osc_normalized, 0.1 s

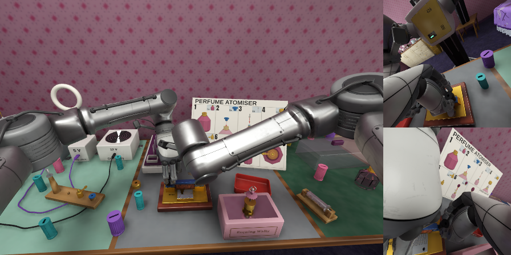R 598 -59 890, 0 0 -100, 86 -52 0, 18, tips 16 32 134, 26 66 135, 7 66 134, -11 43 69. L 599 56 891, 0 0 -100, 95 33 0, 18, tips 16 -33 134, 26 -67 135, 7 -68 135, -11 -44 69. Base. Camera 148 -4 1298, 89 -4 -45, -5 -100 0

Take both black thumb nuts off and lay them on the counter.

[0.004, 0.001, -0.001, 0.000, 0.000, 0.112, 0.94, 0.000, 0.000, 0.000, 0.000, -0.007, -0.002, 0.000, 0.000, 0.000, 0.000, 0.000, -0.014, -0.006, 0.001, -0.001, -0.001, 0.000, 0.097, 0.94, 0.000, 0.000, 0.000, 0.000, 0.000, 0.000, 0.000, 0.000, 0.000, 0.000, 0.000, -0.008, 0.000, 0.000, 0.000]
